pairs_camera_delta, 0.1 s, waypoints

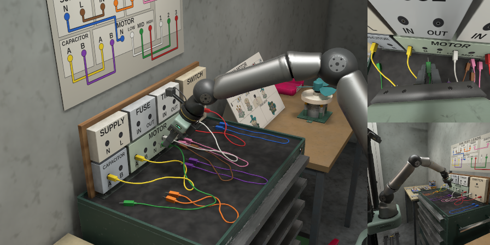R -50 61 1427, -52 66 54, 35 -41 84, 12. Camera 1732, -3 -90 -43

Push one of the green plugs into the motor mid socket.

position x=+27 y=-21 z=+42 rotation rx=+0.8 ry=+4.3 rz=+2.4 grip=-12
